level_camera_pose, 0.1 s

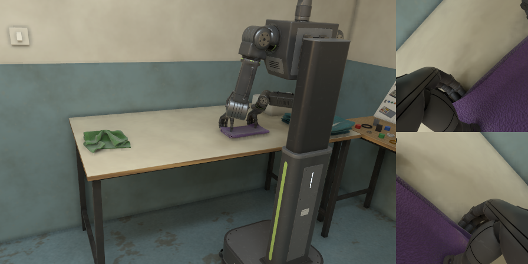R 360 641 1839, 7 99 -14, -44 16 88, 45, tips 13 10 105, 17 68 105, 3 69 105, -10 69 102, -24 71 92. L 210 641 1759, 7 99 -14, 44 -16 -89, 45, tips 13 -10 104, 17 -68 105, 3 -68 105, -11 -69 102, -23 -71 92. Base. Camera 658, 2 36 93, 100 -6 0
R590660710507599486456516588045t500500500i500500500m500500500r500500500l500500500 L553660690507599486544484411045t500500500i500500500m500500500r500500500l500500500 B500500500

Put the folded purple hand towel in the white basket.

R590661710507599486456515588046m500499500 L553661690507599486544484411045
